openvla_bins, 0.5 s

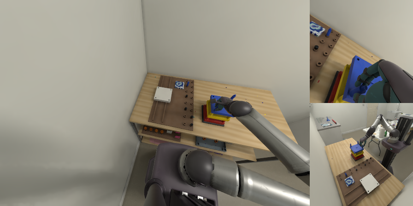R 415 31 686, 4 48 88, 41 -81 42, 11, tips 15 32 125, 23 58 125, 6 59 125, -10 43 56, -22 42 51. Base. Camera 801, 0 -55 -83

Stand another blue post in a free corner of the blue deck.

129 128 128 128 128 128 83 128 118 129 128 138 129 128 139 129 128 127 131 127 128 130 128 128 128
